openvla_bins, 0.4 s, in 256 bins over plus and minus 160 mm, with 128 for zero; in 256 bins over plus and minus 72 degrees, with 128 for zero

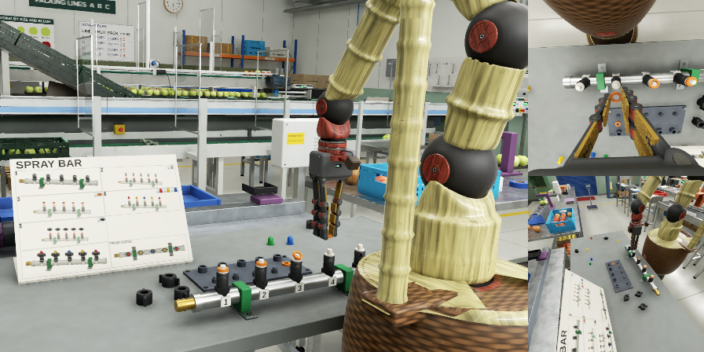R 145 120 1243, -4 98 18, -87 5 -49, 21. Base. Camera 1337, 4 -98 -18

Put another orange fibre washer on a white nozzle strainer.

129 131 128 128 128 128 31 128 128 128
